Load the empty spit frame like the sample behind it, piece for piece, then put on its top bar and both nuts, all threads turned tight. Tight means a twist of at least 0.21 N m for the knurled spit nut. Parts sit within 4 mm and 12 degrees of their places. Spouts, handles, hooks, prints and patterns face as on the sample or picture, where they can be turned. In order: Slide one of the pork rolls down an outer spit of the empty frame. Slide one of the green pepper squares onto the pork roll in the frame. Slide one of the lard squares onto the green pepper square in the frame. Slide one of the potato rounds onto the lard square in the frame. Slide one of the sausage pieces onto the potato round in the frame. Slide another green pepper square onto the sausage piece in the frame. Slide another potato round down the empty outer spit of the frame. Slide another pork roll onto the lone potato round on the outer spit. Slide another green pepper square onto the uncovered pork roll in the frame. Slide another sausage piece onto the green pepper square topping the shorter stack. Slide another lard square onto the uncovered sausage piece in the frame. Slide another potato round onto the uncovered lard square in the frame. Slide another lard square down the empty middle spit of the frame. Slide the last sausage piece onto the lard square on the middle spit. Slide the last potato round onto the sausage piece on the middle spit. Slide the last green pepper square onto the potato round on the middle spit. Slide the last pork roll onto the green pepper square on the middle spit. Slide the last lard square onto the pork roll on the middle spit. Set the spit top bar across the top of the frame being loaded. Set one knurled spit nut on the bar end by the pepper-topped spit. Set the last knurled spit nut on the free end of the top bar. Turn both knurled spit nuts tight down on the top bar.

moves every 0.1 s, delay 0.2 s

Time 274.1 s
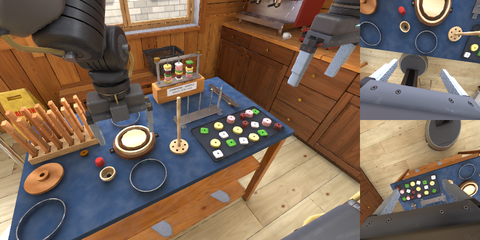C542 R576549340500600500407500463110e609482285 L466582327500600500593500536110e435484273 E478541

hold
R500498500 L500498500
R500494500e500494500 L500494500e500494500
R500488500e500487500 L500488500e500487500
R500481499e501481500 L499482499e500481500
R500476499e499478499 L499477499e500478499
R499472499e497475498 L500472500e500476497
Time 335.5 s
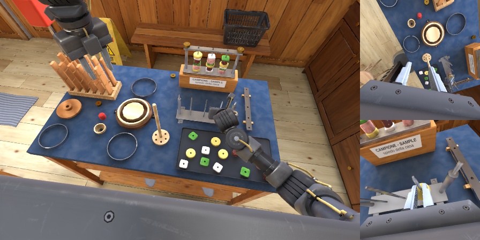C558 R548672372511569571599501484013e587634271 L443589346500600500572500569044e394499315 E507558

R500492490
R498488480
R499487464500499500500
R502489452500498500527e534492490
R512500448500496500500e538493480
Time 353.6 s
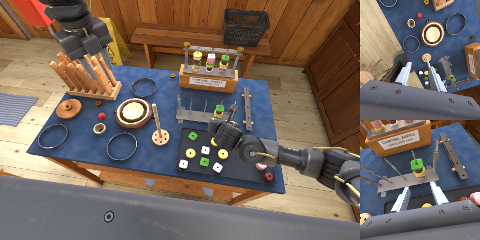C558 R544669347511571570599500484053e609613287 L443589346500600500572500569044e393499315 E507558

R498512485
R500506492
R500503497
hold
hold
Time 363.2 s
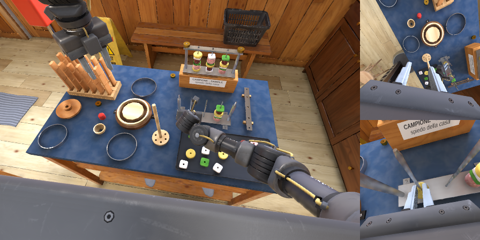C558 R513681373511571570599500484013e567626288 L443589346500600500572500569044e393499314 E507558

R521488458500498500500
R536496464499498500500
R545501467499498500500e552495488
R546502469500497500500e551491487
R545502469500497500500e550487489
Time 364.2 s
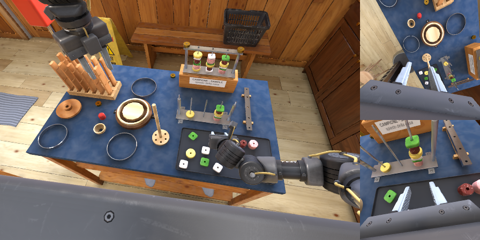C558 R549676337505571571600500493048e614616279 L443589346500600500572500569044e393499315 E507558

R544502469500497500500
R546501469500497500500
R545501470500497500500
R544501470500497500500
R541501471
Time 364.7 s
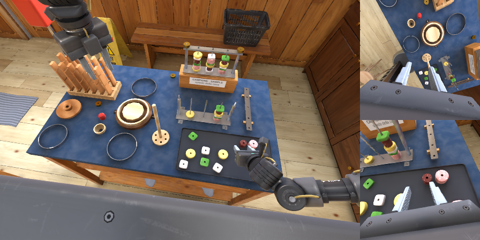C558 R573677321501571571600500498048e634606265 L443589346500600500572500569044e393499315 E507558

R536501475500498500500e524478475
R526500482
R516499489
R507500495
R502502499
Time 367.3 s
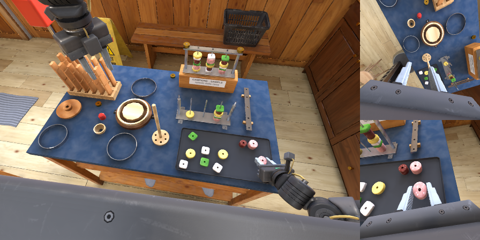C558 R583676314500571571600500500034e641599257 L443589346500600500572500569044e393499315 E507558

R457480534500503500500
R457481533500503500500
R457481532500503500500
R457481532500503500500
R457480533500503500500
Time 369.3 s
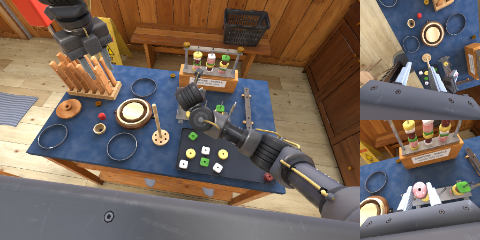C558 R514647377511571569599500484034e567621294 L443589346500600500572500569044e393499315 E507558

R500500500
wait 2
R501503501
R501507501
R500510501e495505495
R500509501e494505495
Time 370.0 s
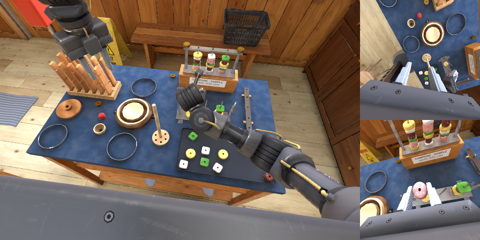C558 R514648377511571570599500484034e567622294 L443589346500600500572500569044e393499315 E507558

R500509500
R500509500500500500512
hold
R500504500
hold
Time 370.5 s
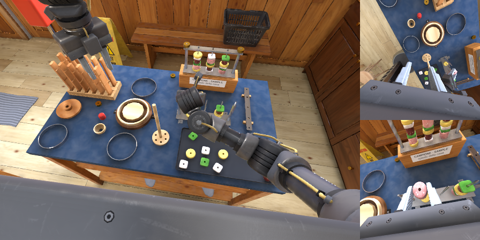C558 R514652377511571570599500484034e565623292 L443589346500600500572500569044e393499315 E507558

R500498500
R500485499
R500474498
R501479499
R501492500
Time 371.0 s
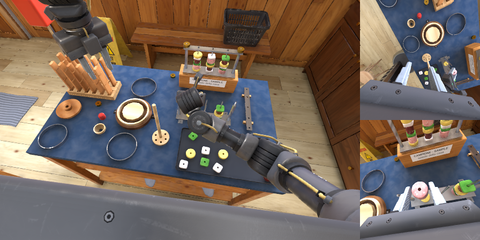C558 R514649377511571570599500484046e567621294 L443589346500600500572500569044e393499315 E507558

hold
R500500500500500500467
hold
hold
R500500500
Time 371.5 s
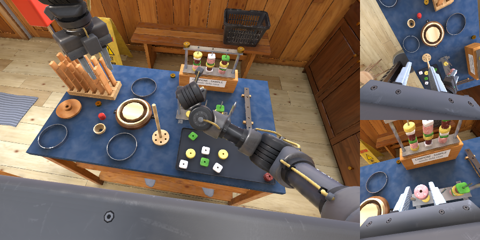C558 R514645377511571570599500484040e567621295 L443589346500600500572500569044e393499315 E507558

hold
hold
R500501500
R500507500
R500515500
R500527499
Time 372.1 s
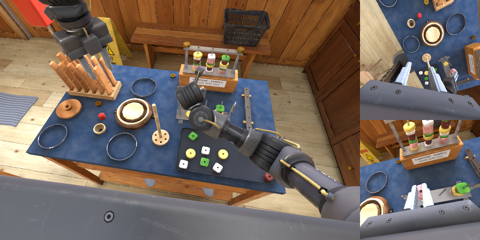C558 R514646377511571570599500484013e567621294 L443589346500600500572500569044e393499315 E507558

R501541499
R501549500e488517480
R501551500e486516480
R501550499e486513482
R501547499
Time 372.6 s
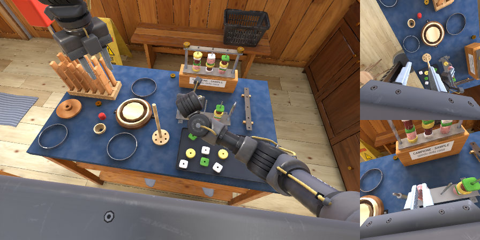C558 R514661378511570570599500484013e563627288 L443589346500600500572500569044e393499315 E507558

R501537499
R501526499
R501515499
hold
hold
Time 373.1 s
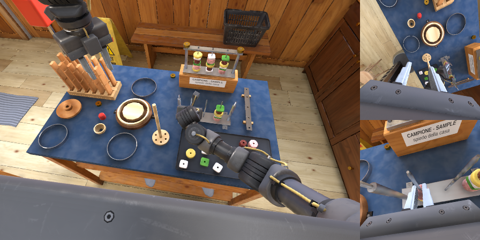C558 R514678378511570570599500484013e559630284 L443589346500600500572500569044e393499315 E507558

R502506499
hold
hold
R502499499
R501493498
R499489491
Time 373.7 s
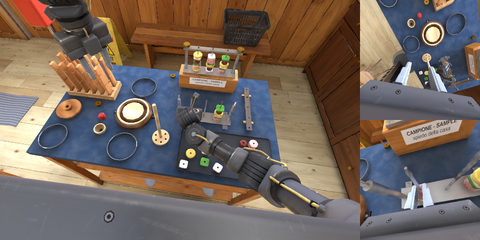C558 R514678377511570570599500484013e559630283 L443589346500600500572500569044e393499315 E507558

R498487480500501500500
R497487466500505500500
R498488456500511500533
R502498456500519500500e492484522
R507508462500525500500e478478527
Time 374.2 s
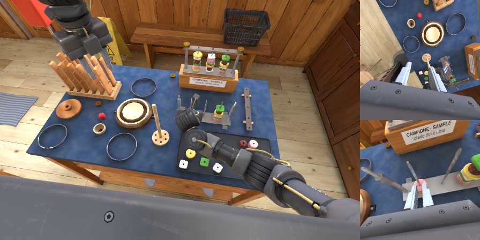C558 R513672364516571569597500477013e564629285 L443589346500600500572500569044e393499315 E507558

R508512468499529499500e473477525
R510511471499529499500e476480519
R509506477500524500500e482488511
R506503483500517500500e490494505
R503502492
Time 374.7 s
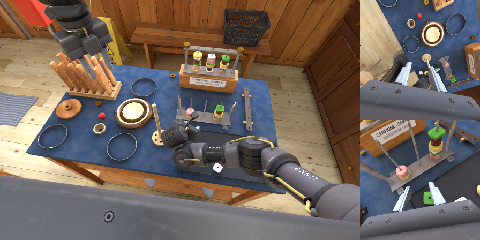C558 R517676348542571557580500440046e554619295 L443589346500600500572500569044e394499314 E507558

R501502497
R500502499500501500500
hold
R500500500
hold
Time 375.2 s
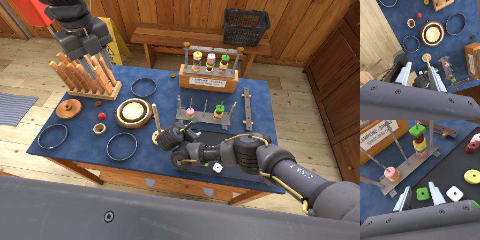C558 R517677345548571552573500431046e553619295 L443589346500600500572500569044e393499315 E507558

hold
R500512500500502500500
R499524500500503500500
R499527499
R500522499500500500485
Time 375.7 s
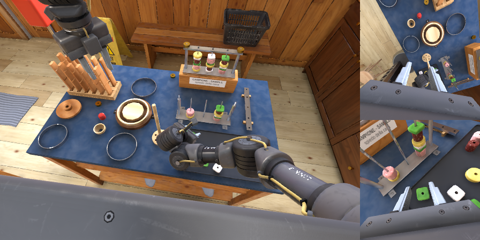C558 R517682346550571550571500430046e550623291 L443589346500600500572500569044e393499315 E507558

R500513499
hold
hold
hold
hold
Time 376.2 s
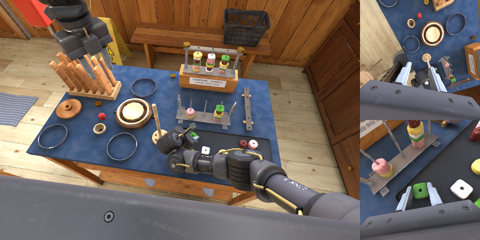C558 R517688345550571550571500430036e548626286 L443589346500600500572500569044e393499315 E507558

R500498500500500500492
R500489500
R500477502500499500504
R499463511500492500500
R498453519500484500500e527472535
R497449526500477500500
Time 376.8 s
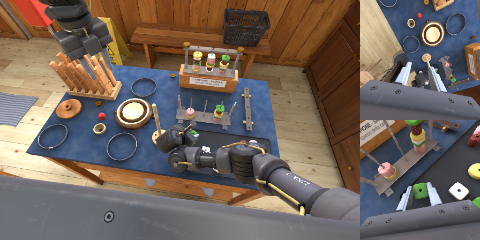C558 R517679347547571553574500433035e553621293 L443589346500600500572500569044e393499315 E507558

R496449530499473500500
R495451532500473500500
R494453534501474500500
R495463539501479500500
R497478542501486500500
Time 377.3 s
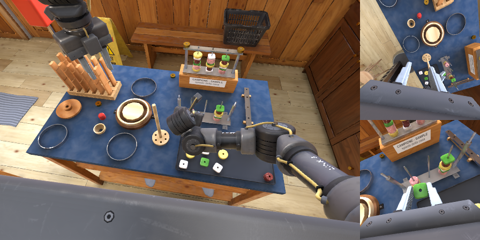C558 R514654362520571567596500471036e569615300 L443589346500600500572500569044e393499315 E507558

R500491534
R500498523e493506494
R501501511
R501502504
hold
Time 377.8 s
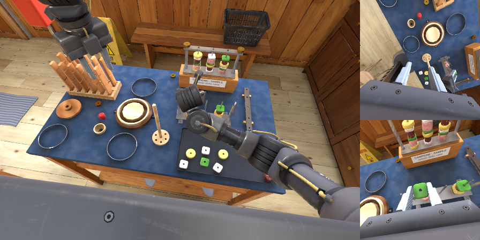C558 R514648377512571570599500483036e566621294 L443589346500600500572500569044e394499315 E507558

hold
hold
hold
hold
R501504500
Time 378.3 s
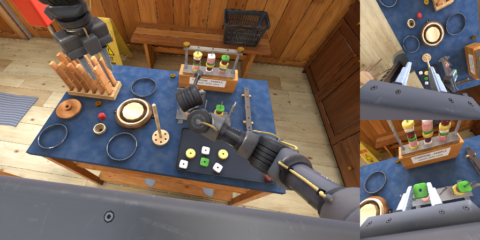C558 R514648377512571570599500483036e566622294 L443589346500600500572500569044e393499315 E507558

R500508499
R500511499
R500512499
R500513500
R500515500
